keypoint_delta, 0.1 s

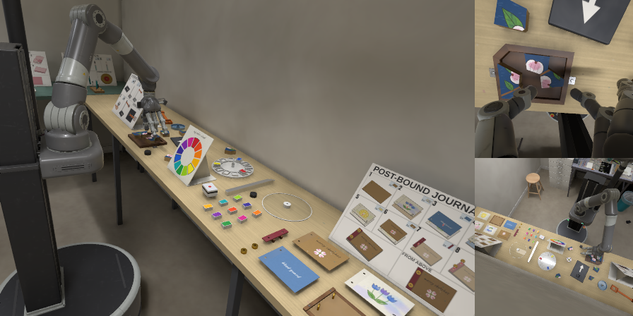R -407 540 1512, 4 100 -2, 66 -4 -75, 63, tips 0 -44 176, 30 117 163, 0 42 178, -30 115 165. Base. Camera 625, 5 40 92, 99 -12 0

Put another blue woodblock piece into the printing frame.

R500496501503499495497500502t500501500i500507494m500500500r500508493 B500500500
